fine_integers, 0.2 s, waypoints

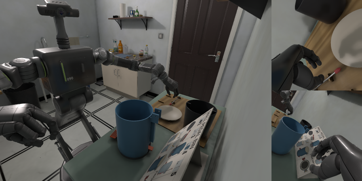R 505 -312 1139, 18 38 -91, 37 83 42, 20, tips 15 30 125, 24 64 125, 6 64 125, -10 40 66, -21 39 60. L 501 485 927, 2 37 -93, -100 5 0, 23, tips 15 -28 124, 24 -65 125, 6 -66 125, -10 -40 66, -21 -39 59. Base. Camera 825 -353 1383, -56 70 -44, 78 63 1
50505,-31183,113871,6256,29134,6450,1960,1496,2955,12461,2399,6392,12521,578,6438,12534,-975,4014,6579,-2137,3919,5983,50075,48547,92705,-19555,20612,3718,2254,1513,-2794,12415,2380,-6531,12547,629,-6565,12494,-973,-4022,6613,-2104,-3897,5917,0,0,0

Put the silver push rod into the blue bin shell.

50512,-31177,113861,6257,29135,6450,1965,1512,2928,12464,2402,6396,12520,532,6412,12505,-979,4006,6580,-2113,3923,5988,50078,48642,90154,-19687,20457,3774,2243,1471,-2814,12393,2378,-6474,12538,628,-6572,12491,-982,-3972,6553,-2078,-3896,5919,3,-6,-2
